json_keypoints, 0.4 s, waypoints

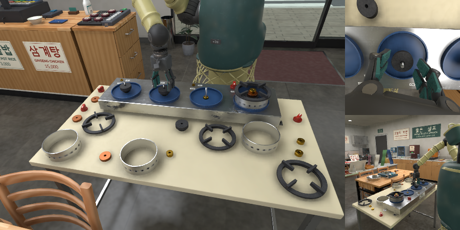R 629 -101 132, -1 0 -100, 0 -100 0, 68. Base. Camera 1388 390 665, -67 -40 -62, -47 88 -6
{"arm": {"points": [629.9, -100.6, 251.9, 629.4, -56.7, 131.9, 629.2, -144.8, 132.0]}, "base": [0.0, 0.0, 0.000]}

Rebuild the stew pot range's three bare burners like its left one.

{"arm": {"points": [660.4, -57.7, 286.0, 659.7, -15.0, 165.6, 659.5, -103.1, 166.6]}}
